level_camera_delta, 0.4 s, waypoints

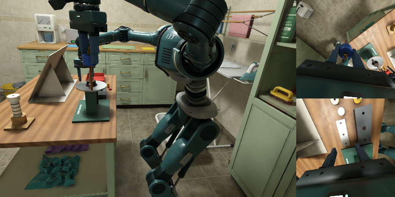R -342 349 1034, 1 100 0, 98 -1 18, 58. L -159 113 523, -1 100 -1, -73 0 68, 39. Base. Camera 469, 2 40 92, 100 -6 0

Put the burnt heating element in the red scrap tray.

R542379409500500500500 L500499500500500500461
